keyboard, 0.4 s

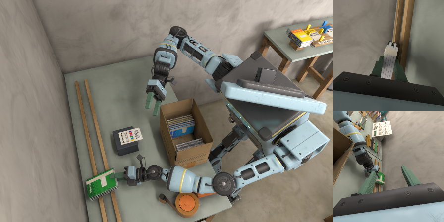R -38 866 671, -20 28 -94, -37 -91 -19, 70. L -216 1144 470, -96 28 -1, 28 96 -1, 28. Base. Camera 1211, 2 79 61, 100 -3 0

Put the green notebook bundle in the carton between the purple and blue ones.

R> a11 f6 s10 k2 q4 l1 L> d22 r64 w4 i1 e2 x9
